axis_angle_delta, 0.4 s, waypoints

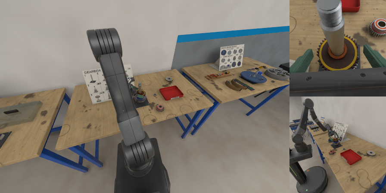R 540 -55 117, 23 -71 -67, -95 -30 0, 110. Camera -87 -11 688, 70 -10 -70, -14 -99 0

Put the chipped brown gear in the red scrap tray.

position: 0.1 -0.5 -0.6; rotation: 0.17 -0.61 0.77 0.1; gripper: 7.0
